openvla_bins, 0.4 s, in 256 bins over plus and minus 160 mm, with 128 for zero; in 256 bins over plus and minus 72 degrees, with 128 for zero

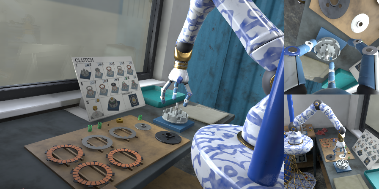R 147 26 1065, -13 95 28, -80 -27 54, 91, tips 0 -53 147, 48 27 147, -46 26 147. Base. Camera 426, 13 -96 -27

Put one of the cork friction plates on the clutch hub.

82 154 53 127 129 129 234 128 117 128 136 133 128 119 133 128 128 128 128
